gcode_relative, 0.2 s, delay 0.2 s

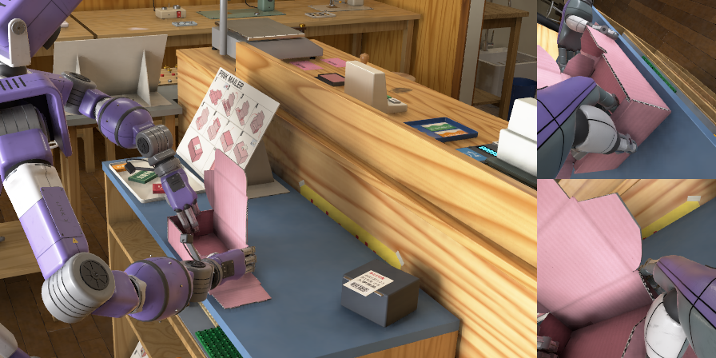R 480 -138 840, 12 93 -34, 99 -12 0, 96, tips -20 -18 111, 21 123 113, 4 117 123, -15 119 116. L 479 56 831, 37 11 -92, 1 99 13, 8, tips 15 -48 124, 23 -75 125, 6 -66 124, -10 -43 54. Base. Camera -124 -1613 1670, 41 83 -37, 90 -43 3

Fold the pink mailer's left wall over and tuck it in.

T1 M100 (thumb) 19.6 -11.3 -6.1
T1 M100 (index) 0.0 2.7 -1.7
T1 M100 (middle) 0.0 10.9 -9.9
T1 M100 (ring) 1.1 7.1 -6.9
T2 G91 G1 X0.0 Y0.0 Z0.0 A0.0 B0.0 C0.0 S0.0
